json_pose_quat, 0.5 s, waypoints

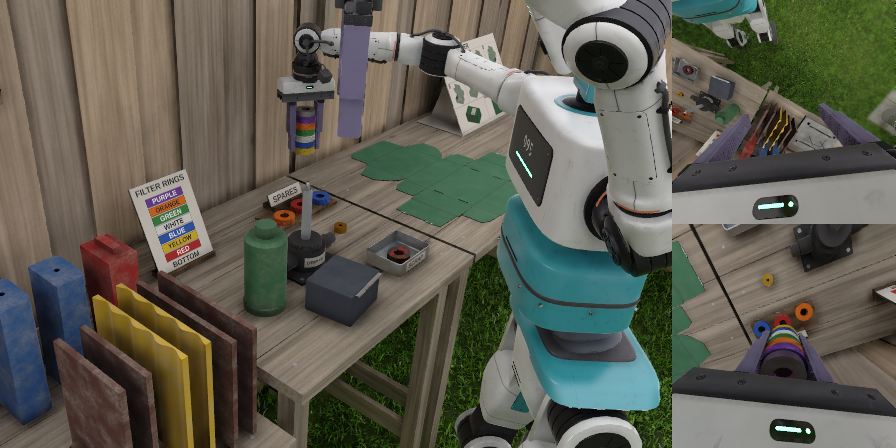R 520 -535 196, 0 1 -100, 92 39 0, 52. L 448 240 573, 0 0 -100, 0 100 0, 128. Base. Camera 477 962 822, -3 -87 -49, -100 0 6
{"right": {"position": [0.520, -0.535, 0.196], "rotation": [0.003, -0.551, -0.834, -0.003], "gripper": 0.052}, "left": {"position": [0.448, 0.240, 0.573], "rotation": [0.001, 0.000, 1.000, 0.000], "gripper": 0.128}, "base": [0.000, 0.000, 0.000]}

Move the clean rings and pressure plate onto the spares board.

{"right": {"position": [0.525, -0.540, 0.093], "rotation": [0.000, -0.597, -0.802, -0.001], "gripper": 0.042}}
